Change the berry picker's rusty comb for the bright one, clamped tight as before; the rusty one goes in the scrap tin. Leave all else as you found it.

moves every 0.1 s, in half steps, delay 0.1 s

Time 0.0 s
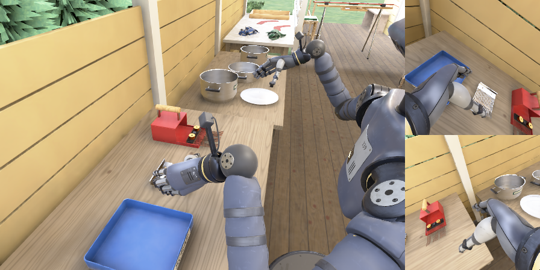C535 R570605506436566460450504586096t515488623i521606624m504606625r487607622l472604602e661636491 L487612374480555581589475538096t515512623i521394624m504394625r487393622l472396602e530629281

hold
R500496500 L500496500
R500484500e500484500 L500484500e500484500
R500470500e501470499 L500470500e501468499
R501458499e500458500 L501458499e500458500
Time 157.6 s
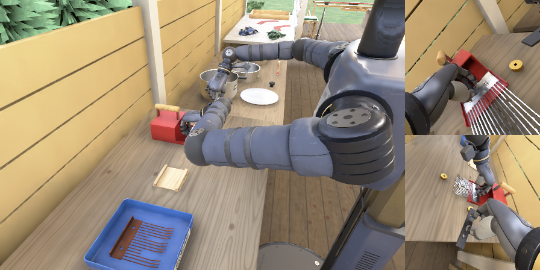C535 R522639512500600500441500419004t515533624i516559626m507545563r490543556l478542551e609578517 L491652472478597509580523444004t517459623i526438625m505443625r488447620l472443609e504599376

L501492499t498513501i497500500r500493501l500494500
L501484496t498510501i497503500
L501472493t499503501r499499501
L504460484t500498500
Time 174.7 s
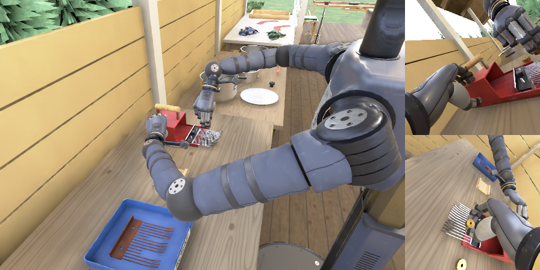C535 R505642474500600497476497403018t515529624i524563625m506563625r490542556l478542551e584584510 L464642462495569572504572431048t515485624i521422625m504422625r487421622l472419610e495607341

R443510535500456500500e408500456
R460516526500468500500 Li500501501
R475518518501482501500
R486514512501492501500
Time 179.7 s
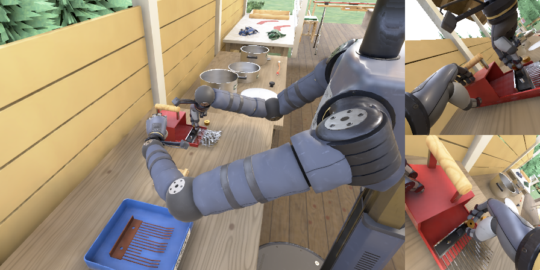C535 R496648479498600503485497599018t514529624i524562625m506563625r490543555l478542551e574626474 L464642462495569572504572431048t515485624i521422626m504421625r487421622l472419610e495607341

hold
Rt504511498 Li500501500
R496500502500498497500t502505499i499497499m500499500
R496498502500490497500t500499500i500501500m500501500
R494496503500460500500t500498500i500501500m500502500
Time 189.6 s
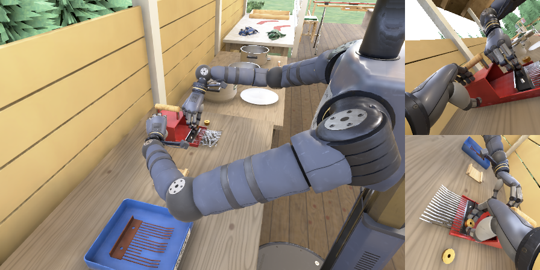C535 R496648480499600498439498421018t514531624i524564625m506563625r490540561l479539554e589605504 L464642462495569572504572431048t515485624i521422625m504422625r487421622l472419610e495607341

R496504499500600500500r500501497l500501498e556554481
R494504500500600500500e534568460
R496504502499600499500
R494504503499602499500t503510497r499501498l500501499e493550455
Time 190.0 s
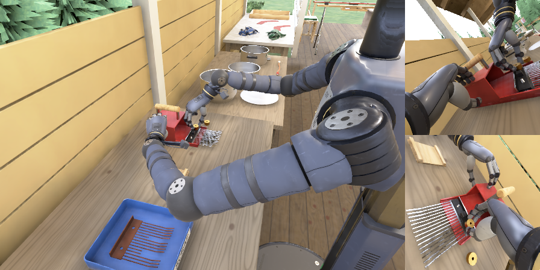C535 R496648480497600500401497486018t514531624i524564625m506563625r490541558l479540552e597617498 L464642462495569572504572431048t515485624i521422625m504422625r487421622l472419610e495607341

R493506502500606500500 Li500501501
R493504502501608499500
R493504502500608497500t502510497i499495498r500502499l500501499
R494504503500608497500 Li501501500
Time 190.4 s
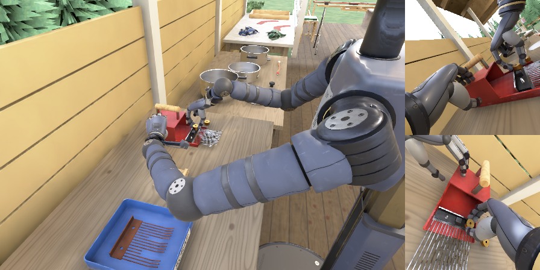C535 R496648480497600501420497560018t515530624i524564625m506563625r490542556l478541551e589627484 L464642462495569572504572431048t515485624i521422626m504421625r487421622l472419610e495607341

R494504503501604499500
R494504503501584499500e430500443
R496504502501558496500 Li500501499
R496502502501530496500
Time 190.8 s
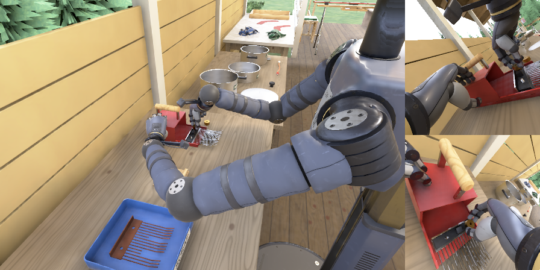C535 R496648480497600503477497597018t514530624i523563625m506563625r490543556l478542550e575629472 L464642462495569572504572431048t515485624i522422626m504421625r487421622l472419610e495606341

R496502502500510497500
Li500502500
hold
hold
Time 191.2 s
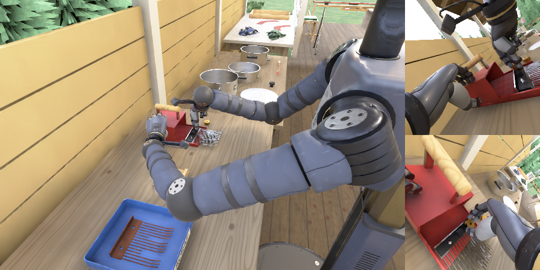C535 R496648479499600503485497599018t514530624i523563625m506563625r490543556l478542550e574628471 L464642462495569572504572431048t515485624i521422625m504421625r487421622l472419610e495607341

R494504503499500499500
R496502504t501505499i500498500m500499500 Li499501500m500520496
R497500503499498499500t501500500i500501500m500499500
R497498503500478500500t500498500i500501500m500501500
R496496504500442500500t500497500i500503500m500503500
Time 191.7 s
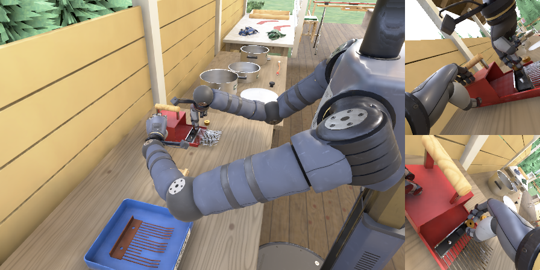C535 R496648479499600503482497598020t514529624i524565625m506563625r490543556l478542550e575628472 L464642462495569572504572431048t515485624i521422625m503422625r487421622l472419610e495607341

R496498504499414499500t500497500i500504500m500504500 Lm501520496
R497500503499400499500t500496500i500505500m500506500r500499502l500499501e574484574
R497502503500394500500t500496500r500496504l501498505
R499504501499392499500r500499505l500499504 Li501502500
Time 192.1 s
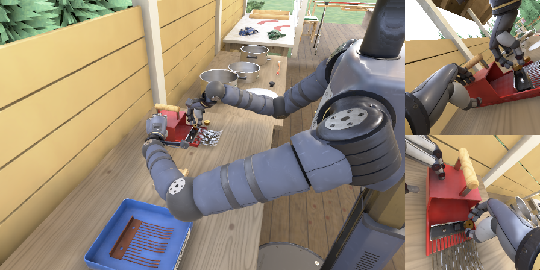C535 R495646480498600502426497567029t514525624i524569625m506569625r490542557l478541551e590625487 L464642462495569572504572431048t515485624i520422625m504422625r487421622l472419610e495607341

R499504501497392500500t501498500i500501500r500499503l501498504
R497502503497394500500r500501505l501499504
R497504506497396500500m500501500l501499504
R496504504497398500500e490450537 Li500501500
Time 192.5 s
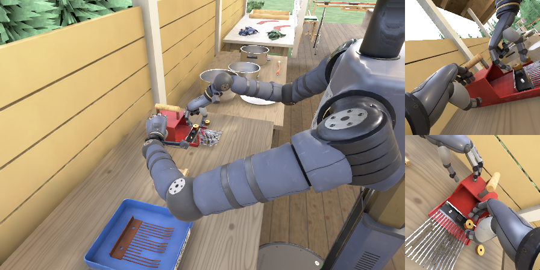C535 R496647479498600501400498492033t515523624i524570625m506570625r490541563l479539557e596615499 L464642462495569572504572431048t515485624i521422625m504422625r487421622l472419610e495607341

R496502504497400500500r500500502l500500502e469438537
R495502506497400500500
R493502507497398500500r500499501
R494504503497394500500r500499501
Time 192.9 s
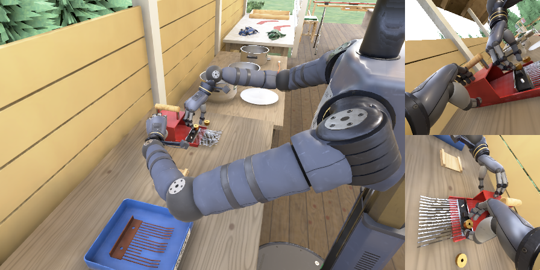C535 R496647480499600499434498425033t515523624i524570625m506571625r490541565l479539560e585606502 L464642462494569572504572431048t515485624i521422625m504422625r487421622l472419610e495607341

R494502503499396499500
R496502502499418499500
R496502502500446500500 Lm501519495
R497504503500472500500 Li499501500
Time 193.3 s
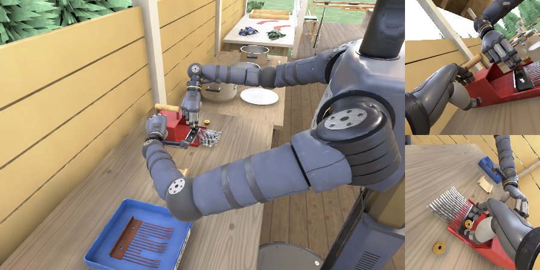C535 R496646480500600497495497400033t515522624i524570625m506571625r490540566l479539560e569600495 L464642462495569572504572431048t515485624i521422625m504421625r487421622l472419610e495607341

hold
hold
Li500501500
Rt500504500i500496500m500495500 Lm501519496
R497510503501502499500
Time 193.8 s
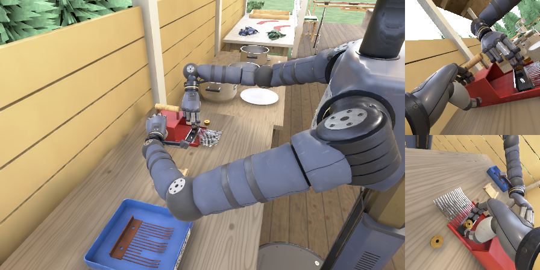C535 R496646480500600497503497400033t515523624i524570625m506571625r490540566l479539560e567600495 L464642462495569572504572431048t515485624i521422625m504422625r487421622l472419610e495607341

R497516503501504499500t500504500i500496500m500495500
R497512503500506500500t500504500i500496500m500495500
Ri500496500
R496502504500504500500t500504500
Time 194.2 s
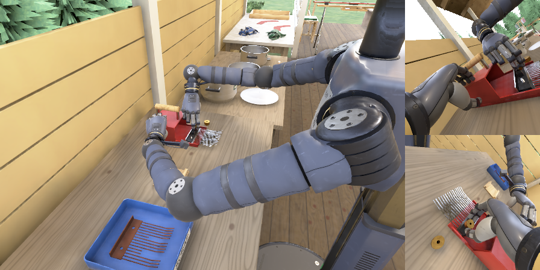C535 R496648480500600498500498400022t515527624i524565625m506564625r490540566l479539560e568601495 L464642462495569572504572431048t515485624i521422625m505422625r487421622l472419610e495607341

R496504504500506500500t500502500i500501500
Rt500506498i499499499m500497498r500500498l500500498e505496507
R497504503499512499500t500506498i499497499r500500497l501500497
R496502502499542499500t501507498i499495499m500495498 Lm500519496
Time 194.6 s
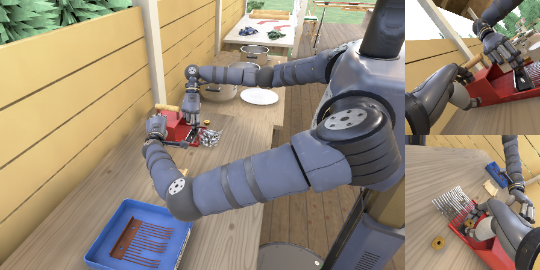C535 R496648480500600498496498400020t515529624i523565625m506563625r490540565l479539559e570601496 L464642462495569572504572431048t515485624i521422625m505421625r487421622l472419610e495607341

R497502503500574500500r500500497l501501497
R497504503500594500500m500497500r500500497
R497504503500602500500t501508498m500497499l500500498 Li501501500
R499504501500604500500t501509498i500496499m500496499r500500497l500500498e581524515
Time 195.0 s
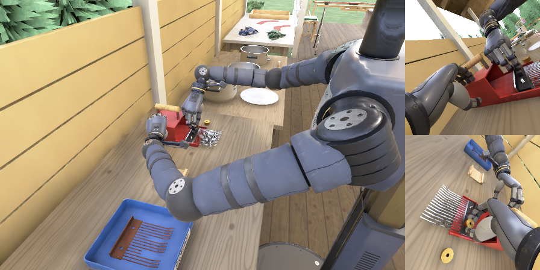C535 R496648480499600498442498419019t515529624i523564625m506563625r490540561l479540555e587606502 L464642462495569572504572431048t515485624i521422625m504422625r487421622l472419610e495607341

R497504500499602501500t501511498i500495499m500495499l500500498e563552485
R497504500499602501500t502510498r500501497l500501498e541572459
R496504502500602500500m500495498l500501498
R496504502500604500500e495552452
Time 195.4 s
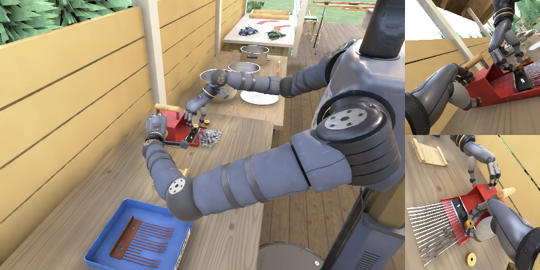C535 R496648480497600499402497483018t514530624i524563625m506563626r490541558l479540553e597618497 L464642462495569572504572431048t515485624i522422625m504422625r487421622l472419610e495607341

R496504502500608500500r499501499l500501499 Li499501499
R494504500500608497500
R493504502500608497500
R493504502501608499500t503511497r500501499l500501499 Li500501500
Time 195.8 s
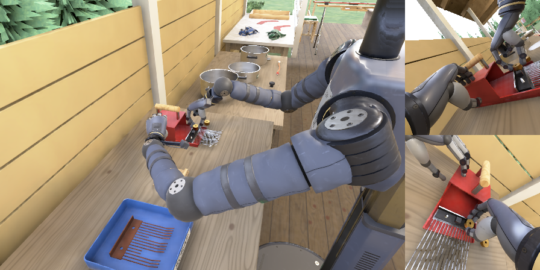C535 R496648480497600500419498559018t514529624i524563625m506562625r490541557l478541552e589628483 L464642462495569572504572431048t515485624i521422625m504422625r487421622l472419610e495607341

R493504502501606499500
R496504502501586496500 Li500501501
R496504502501560496500e448488468
R494504503501534499500
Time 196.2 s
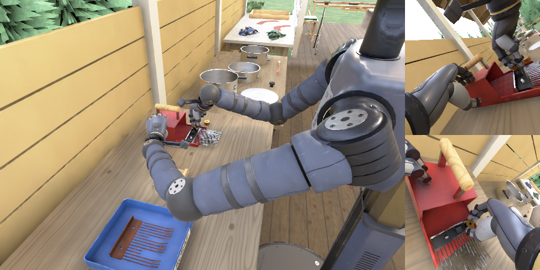C535 R496648480498600502476498597018t515529624i524563625m506562625r490542556l478542551e575629470 L464642462495569572504572431048t515485624i521422625m504421625r487421622l472419610e495607341

hold
R496504502500502497500 Lm501520496
hold
Rt503509498i499497499m500497499r500501500
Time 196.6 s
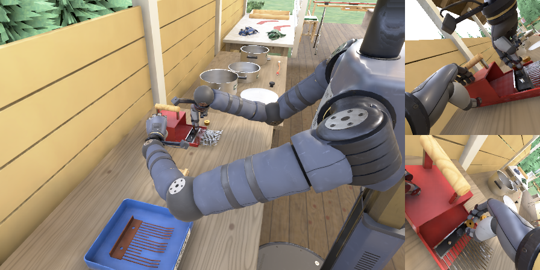C535 R496648480498600503486497599018t515529624i524563625m506562625r490542556l478542551e574629470 L464642462495569572504572431048t515485624i521422626m504421625r487421622l472419610e495607341

R494502503499498499500t501503500i500499500m500499500 Lm500520496
R494500503499492499500t500499500i500501500m500501500r500499500
R494498503500464497500t500498500i500502500m500502500r500499500
R494496503500430497500t500497500i500503500m500503500e549496553
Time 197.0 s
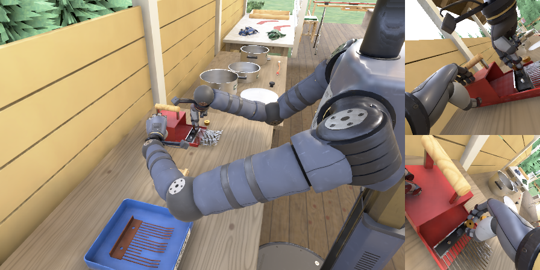C535 R496648480498600502479497598021t514527625i524563625m506563625r490542556l478542551e576629472 L464642462495569572504572431048t515485624i521422626m504421625r487421622l472419610e495607341

R497498503499408499500t500496500i500505500m500504500
R500502503499396499500t500496500i500506500m500506500r500498502l500499501
R499502504499392499500m500505500r500499506l501498505e574470576 Li501502499
R497504503499392499500r500499506l500498504
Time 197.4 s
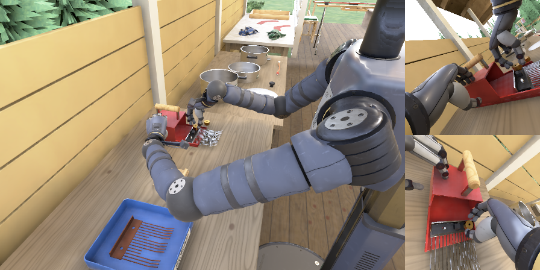C535 R496647480498600502421498561031t514523625i524569625m506568625r490541557l478542551e591625488 L464642462495569572504572431048t515485624i521422626m503421625r487421622l472419610e495607341

R497504503499392501500m500502500l501498506
R496504504497394500500r500500502 Li500501500
R497502506497398500500r500500502l501499504 Lm501520495
R496502504497400500500r500500502e482446538
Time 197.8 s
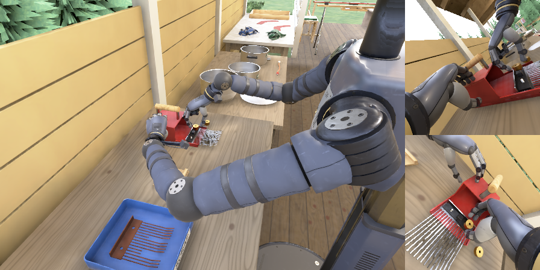C535 R496647479498600500401498485033t514523624i524571625m506571625r490540563l479539558e596615499 L464642462495569572504572431048t515485624i522422625m503422625r487421622l472419610e495607341

R493502505497400500500r500500502e460440531
R493502507497398500500r500500502e438454511
R495502506499394499500
R496502502499392499500 Li499500501
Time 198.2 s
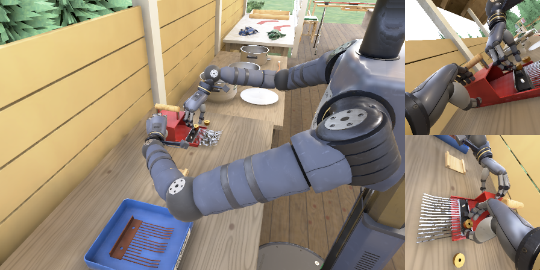C535 R496647480499600498440498420033t514522624i524571625m506571625r490540565l479539560e583605502 L464642462495569572504572431048t515485624i521422625m504422625r487421622l472419610e495607341

R496502502497406500500
R496502502500430500500 Lm501519496
R496502502500456500500
hold
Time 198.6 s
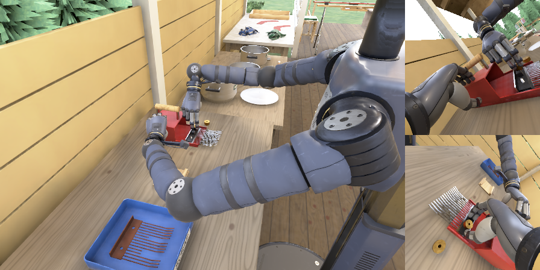C535 R496646480499600497498497400033t514522624i524571625m506571625r490540566l479539560e568600496 L464642462495569572504572431048t515485624i521422626m504422625r487421622l472419610e495607341

R496504504500496497500
Li500501499
R497504503500500500500
hold
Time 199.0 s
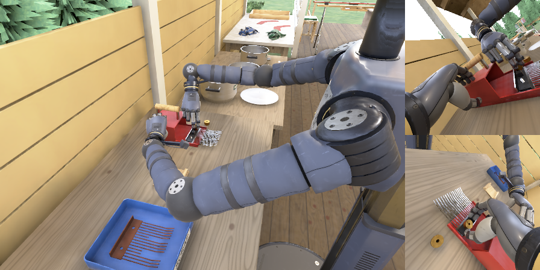C535 R496647480500600497503497400033t514522624i524571625m506571625r490540566l479539560e567600495 L464642462495569572504572431048t515485624i521422625m504422625r487421622l472419610e495607341

hold
R496508502500502500500t501506500i500495500m500495500 Li501501500
R496514502500504500500
R496512504500504500500i500495500m500495500
